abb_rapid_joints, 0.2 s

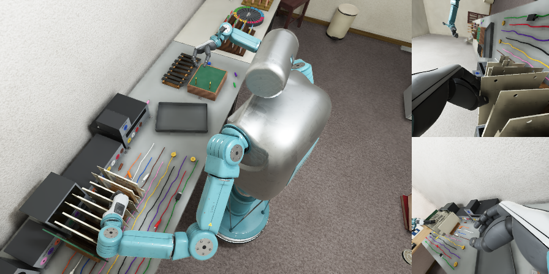R joints 63 43 -46 82 121 -70 22, 496 -121 320, -57 74 -37, 82 55 -17, 23, tips 15 28 125, 24 65 125, 6 66 125. L joints -29 43 64 92 110 -84 -118, 297 578 193, 67 11 -74, -33 93 -16, 0, tips 15 -39 124, 23 -54 125, 6 -55 126. Torso joints 328. Base. Camera -131 599 1110, 34 -44 -83, -74 -67 5
T_ROB_R: MoveAbsJ [63.5,42.6,-46.5,82.5,121.1,-70.4,21.8], vmax, fine, tool0;
T_ROB_R: g_MoveTo 22.5;
T_ROB_R: Set_thumb [15.2,28.0,124.5];
T_ROB_R: Set_index [23.9,65.3,125.2];
T_ROB_R: Set_middle [6.0,65.7,125.4];
T_ROB_L: MoveAbsJ [-29.5,42.8,63.7,92.5,109.8,-83.8,-117.9], vmax, fine, tool0;
T_ROB_L: g_MoveTo 0.5;
T_ROB_L: Set_thumb [14.7,-39.2,124.1];
T_ROB_L: Set_index [23.0,-53.8,124.8];
T_ROB_L: Set_middle [6.3,-55.5,125.6];
Set_torso [328.4];
Set_base [0.0,0.0,0.0];

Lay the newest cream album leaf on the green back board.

T_ROB_R: g_MoveTo 22.4;
T_ROB_R: Set_thumb [15.2,29.0,124.0];
T_ROB_R: Set_index [23.9,65.0,125.5];
T_ROB_R: Set_middle [6.0,65.8,125.5];
T_ROB_L: MoveAbsJ [-31.8,45.9,68.9,95.8,112.4,-85.3,-111.7], vmax, fine, tool0;
T_ROB_L: g_MoveTo 0.0;
T_ROB_L: Set_thumb [16.9,-54.9,118.1];
T_ROB_L: Set_index [21.6,-46.4,121.9];
T_ROB_L: Set_middle [5.7,-46.7,120.5];
